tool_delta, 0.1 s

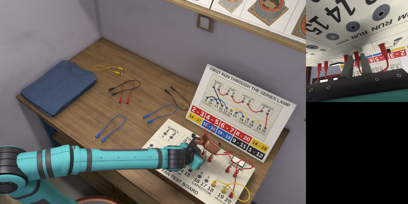R 201 1075 642, 59 66 46, -61 0 79, 21. Camera 1153, 0 75 66, 100 1 0

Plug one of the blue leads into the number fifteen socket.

R490501480500502500500
